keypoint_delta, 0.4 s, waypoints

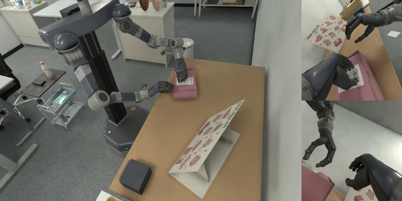R 22 788 836, 96 27 -10, 27 -96 0, 31, tips 15 24 125, 21 70 125, 4 70 126, -12 70 121, -28 72 109. L 90 814 960, 5 100 -2, -3 2 100, 31, tips 15 -24 124, 21 -70 125, 4 -70 126, -12 -71 121, -28 -72 109. Base. Camera 1694, -10 72 69, 99 13 0

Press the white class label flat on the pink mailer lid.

R500500500502496500500505500t500500500i500500500m500499499r500499500l500500500 L495513500500501496499501505t500500500i500500500m500500500r500500500l500500500 B500500500
